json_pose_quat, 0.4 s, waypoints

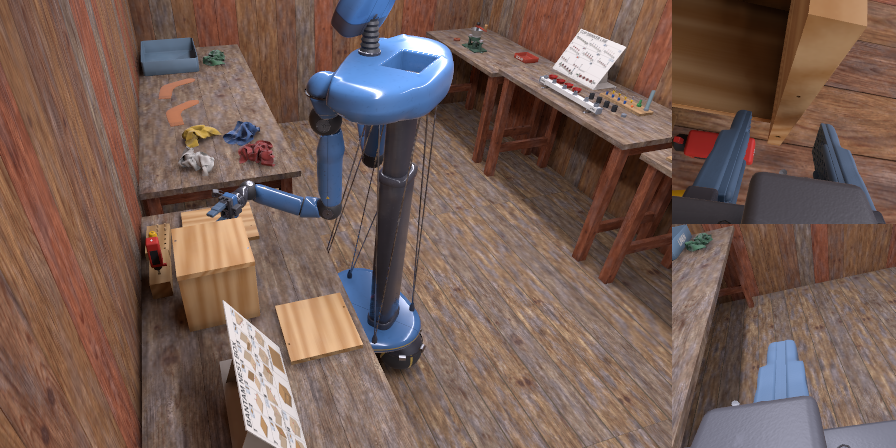R 408 -558 360, 67 -69 -27, -72 -70 0, 0. L 345 550 252, -7 100 0, 0 0 100, 50. Base. Camera -718 1583 1300, 39 -70 -60, -87 -49 2
{"right": {"position": [0.408, -0.558, 0.360], "rotation": [0.237, 0.733, -0.311, 0.557], "gripper": 0.000}, "left": {"position": [0.345, 0.550, 0.252], "rotation": [0.022, 0.024, -0.706, -0.707], "gripper": 0.050}, "base": [0.000, 0.000, 0.000]}

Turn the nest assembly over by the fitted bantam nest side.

{"left": {"position": [0.339, 0.605, 0.253], "rotation": [0.017, 0.019, -0.707, -0.707]}}
